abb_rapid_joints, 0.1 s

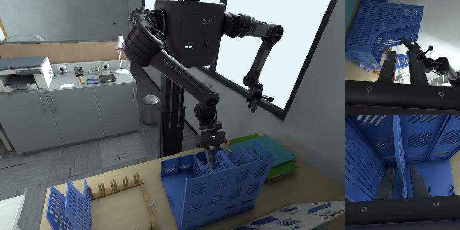R joints 87 18 -128 102 -47 -50 -8, 508 -76 217, 65 -4 -76, -6 -100 0, 24. L joints -10 86 -80 102 64 40 -29, 281 311 266, 69 -71 -14, 10 -10 99, 20. Torso joints 930. Base. Camera 879 -430 728, -78 34 -53, 38 92 4
T_ROB_R: MoveAbsJ [87.4,18.2,-127.9,102.2,-47.0,-50.3,-8.2], vmax, fine, tool0;
T_ROB_R: g_MoveTo 24.4;
T_ROB_L: MoveAbsJ [-10.0,85.8,-80.2,101.7,64.2,40.4,-29.3], vmax, fine, tool0;
T_ROB_L: g_MoveTo 20.5;
Set_torso [930.5];
Set_base [0.0,0.0,0.0];

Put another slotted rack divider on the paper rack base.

T_ROB_R: MoveAbsJ [87.9,19.3,-125.9,105.4,-51.3,-51.5,-5.4], vmax, fine, tool0;
T_ROB_L: MoveAbsJ [-10.0,85.8,-80.2,101.7,64.3,40.4,-29.3], vmax, fine, tool0;
Set_base [-0.1,-0.1,0.0];
